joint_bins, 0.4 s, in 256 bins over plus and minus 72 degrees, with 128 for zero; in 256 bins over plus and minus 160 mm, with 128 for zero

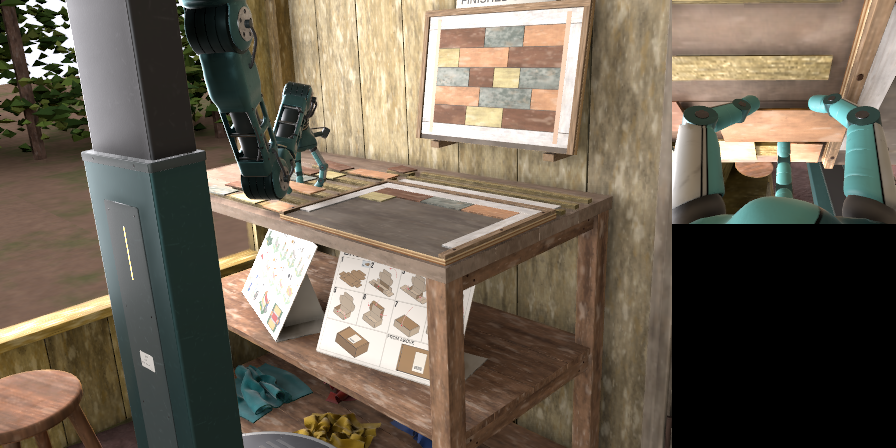R joints -25 15 116 18 -94 158, 432 205 45, 0 0 -100, -58 -81 0, 67, tips 0 -41 152, 36 21 152, -38 22 152. Torso joints 617. Base. Camera -708 -1062 452, 67 68 -29, 69 -72 -8

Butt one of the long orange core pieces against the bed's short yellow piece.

155 127 132 144 117 111 91 128 128 128 128 128 128 128 128 128 128 128 128 128
